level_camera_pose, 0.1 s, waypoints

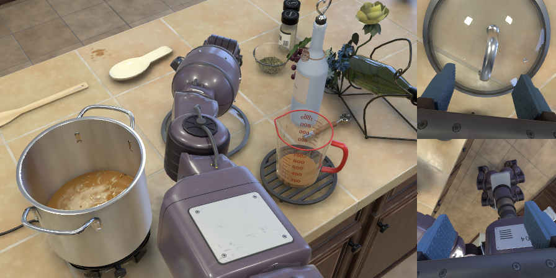R 335 383 508, 0 100 0, 98 0 -20, 94. L -4 827 876, -12 99 8, 57 1 82, 78. Camera 921, -1 73 68, 100 1 0
R584596377500600500598500480094 L499707469488599508557501582078

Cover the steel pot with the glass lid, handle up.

L496712472487599509558500582042
